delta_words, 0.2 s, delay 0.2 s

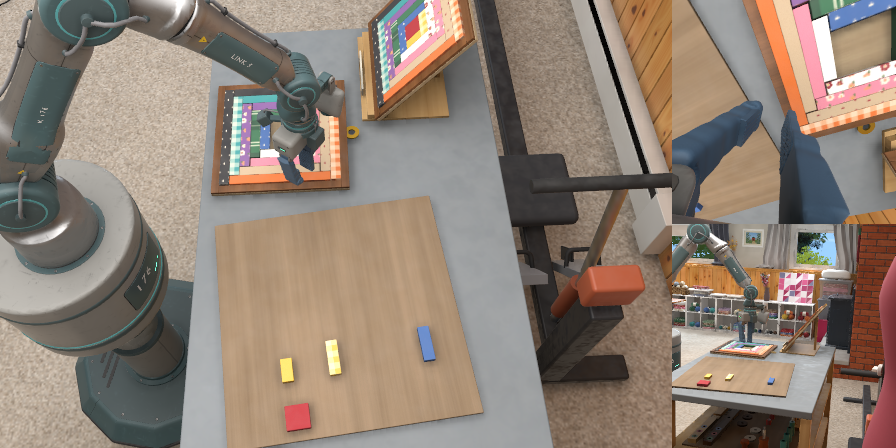R -101 1069 727, -1 100 -1, 55 1 83, 28. Base. Camera 1163, -3 88 48, 100 4 0

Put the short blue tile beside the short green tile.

R right 51 near 84 tipaway 1 ccw 32 tipright 1 B500500500
